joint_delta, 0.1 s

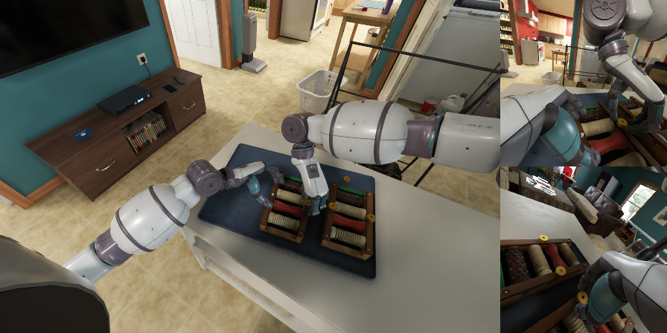R joints 103 16 -111 86 107 -98 -145, 590 -15 858, 0 0 -100, -82 -57 0, 25, tips 21 35 153, 33 81 154, 9 81 154. L joints 19 36 -17 119 49 -48 35, 584 106 857, 2 -67 -74, -99 7 -9, 78, tips 26 -11 154, 34 -109 155, 10 -109 154. Torso joints 506. Camera 170 28 1472, 61 23 -76, 36 -93 0

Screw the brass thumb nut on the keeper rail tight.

R500498498499498499503494t500505500i500496500m500496500 L499499499498498502497504t495503500i500500500m499500500
